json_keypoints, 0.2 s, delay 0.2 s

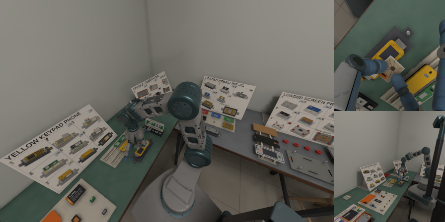R 400 14 934, 1 1 -100, 92 39 1, 16, tips 0 -18 157, 106 0 152, 0 17 157, -106 0 152. Base. Camera 4 110 1556, 56 -47 -68, -64 -77 0
{"arm": {"points": [399.1, 13.1, 1053.9, 383.8, 6.8, 933.7, 416.5, 20.8, 934.1], "thumb": [0.0, -17.8, 157.0], "index": [106.0, 0.0, 151.7], "middle": [0.0, 16.9, 156.7], "ring": [-106.0, 0.0, 151.7]}, "base": [0.0, 0.0, 0.000]}

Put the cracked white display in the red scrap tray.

{"arm": {"points": [439.0, 19.5, 1099.3, 453.2, 16.1, 979.7, 471.9, 24.7, 983.5], "thumb": [0.0, -14.4, 155.5], "index": [102.2, 0.0, 153.4], "middle": [0.0, 11.0, 154.1], "ring": [-102.2, 0.0, 153.5]}, "base": [-0.1, 0.0, 0.000]}
